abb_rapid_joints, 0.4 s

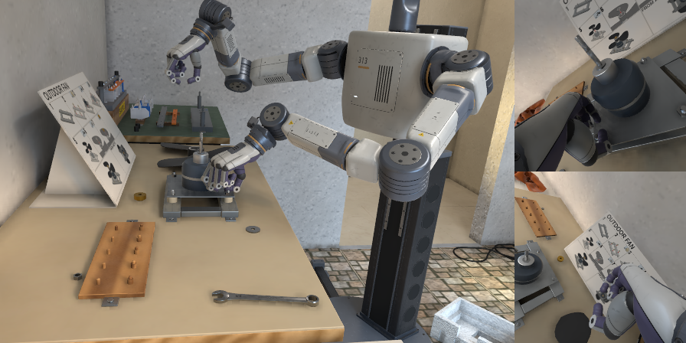R joints 61 57 -32 112 62 -97 34, 546 -316 257, 0 0 -100, 100 5 0, 10, tips 17 29 107, 17 65 108, 6 44 74, -10 40 66, -21 39 60. L joints 57 16 -75 99 19 -80 66, 568 -46 32, 13 -2 -99, -97 19 -14, 5, tips 20 -32 106, 18 -61 108, 6 -44 74, -10 -40 66, -21 -39 59. Torso joints 663. Base. Camera 1067 816 414, -54 -78 -31, -83 55 6
T_ROB_R: MoveAbsJ [61.0,57.2,-31.6,111.9,62.4,-96.8,33.7], vmax, fine, tool0;
T_ROB_R: g_MoveTo 10.4;
T_ROB_R: Set_thumb [17.4,29.0,106.6];
T_ROB_R: Set_index [17.5,65.1,108.2];
T_ROB_R: Set_middle [6.1,43.6,73.8];
T_ROB_R: Set_ring [-9.9,39.9,66.2];
T_ROB_R: Set_little [-21.0,39.4,59.8];
T_ROB_L: MoveAbsJ [57.4,16.0,-74.7,99.3,19.1,-79.9,65.7], vmax, fine, tool0;
T_ROB_L: g_MoveTo 5.5;
T_ROB_L: Set_thumb [19.7,-32.0,106.0];
T_ROB_L: Set_index [17.9,-61.3,107.6];
T_ROB_L: Set_middle [6.4,-43.6,74.0];
T_ROB_L: Set_ring [-10.1,-40.3,65.5];
T_ROB_L: Set_little [-21.2,-38.8,59.4];
Set_torso [663.0];
Set_base [0.0,0.0,0.0];

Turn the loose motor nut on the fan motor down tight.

T_ROB_R: MoveAbsJ [61.2,56.8,-31.9,111.6,62.1,-97.0,33.7], vmax, fine, tool0;
T_ROB_R: g_MoveTo 10.5;
T_ROB_R: Set_thumb [17.4,28.9,106.6];
T_ROB_R: Set_index [17.5,64.9,108.2];
T_ROB_R: Set_middle [5.7,44.0,73.1];
T_ROB_R: Set_ring [-9.9,39.8,66.2];
T_ROB_R: Set_little [-20.6,39.5,59.9];
T_ROB_L: MoveAbsJ [56.7,19.1,-74.4,101.4,18.7,-78.6,65.1], vmax, fine, tool0;
T_ROB_L: g_MoveTo 7.0;
T_ROB_L: Set_thumb [16.1,-30.9,106.5];
T_ROB_L: Set_index [17.9,-62.6,107.6];
T_ROB_L: Set_middle [6.3,-43.7,74.1];
T_ROB_L: Set_ring [-10.2,-40.2,65.5];
T_ROB_L: Set_little [-20.9,-39.5,59.4];
